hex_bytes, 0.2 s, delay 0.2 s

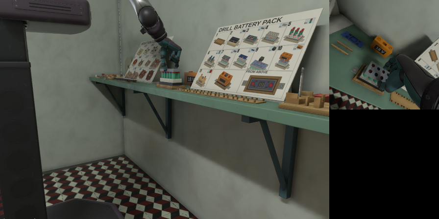R 27 16 1055, 2 100 2, 85 -2 52, 25, tips 14 19 124, 15 74 125, 6 45 63, -10 43 56, -22 41 51. Base. Camera 907, 0 19 98, 100 0 0

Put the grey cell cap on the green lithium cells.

7FF80280F800800800BD87F673582B7ED8BB82A800800800800800800800800800800800800
